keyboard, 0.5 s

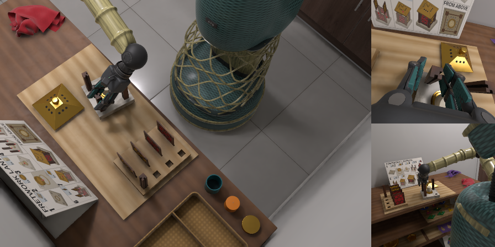R -231 1387 654, -58 74 -36, -53 0 85, 42. Camera 1506, 5 92 38, 100 -6 0

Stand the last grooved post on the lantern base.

> r6 w2
